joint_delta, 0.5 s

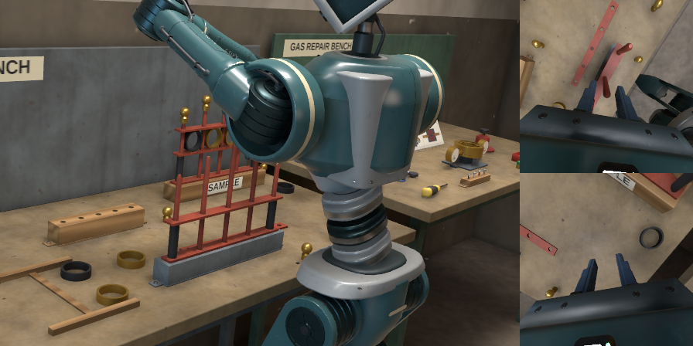R joints 68 68 -77 71 -84 70 -45, 511 -477 153, 18 18 -97, 70 -71 0, 34. L joints 115 5 -109 111 -77 56 26, 327 -82 256, 6 -20 -98, -96 -27 -1, 34. Torso joints 434. Base. Camera -728 1134 700, 62 -73 -29, -73 -67 12

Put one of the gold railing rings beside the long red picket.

R500500500500500500500500 L524533545494549540458500 B500500500
